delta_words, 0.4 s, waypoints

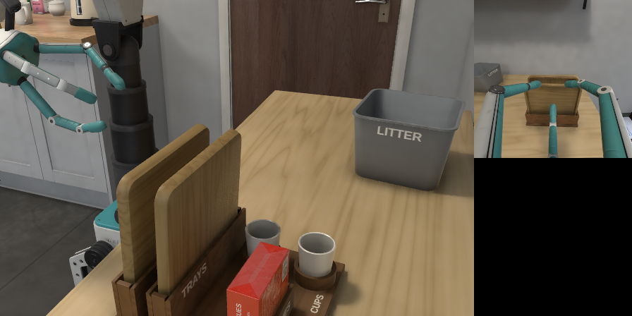R -193 213 619, 87 31 -38, -49 46 -74, 59, tips 0 -36 199, 31 18 200, -31 18 200. Base. Camera 497, -1 44 90, 100 1 0

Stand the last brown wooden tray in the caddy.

R left 18 up 23 away 8 tipaway 0 open 1t500500500i500500500m500500500 B500500500
